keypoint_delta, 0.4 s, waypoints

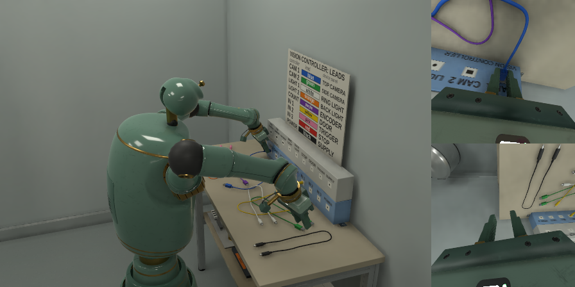R 242 749 1099, 37 90 22, -51 0 86, 31. L 228 908 1967, 41 90 13, -30 -1 95, 15. Base. Camera 1766, -1 40 91, 100 3 0

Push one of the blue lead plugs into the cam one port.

R501500500500500501499500501 L499501500499499514507499487 B500500500
